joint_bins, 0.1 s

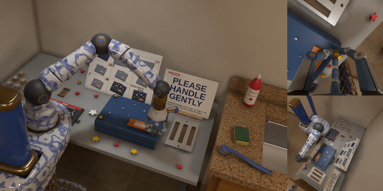R joints 36 59 -58 88 54 64 76, 230 -495 125, 0 0 -100, -100 3 0, 18, tips 0 -15 147, 16 9 146, -15 9 147. Torso joints 581. Base. Camera -855 -627 1215, 76 15 -63, 26 -96 9

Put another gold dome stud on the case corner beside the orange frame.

127 129 129 130 130 127 128 7 128 128 128 128 128 128 128 128 128 127 128 128 128
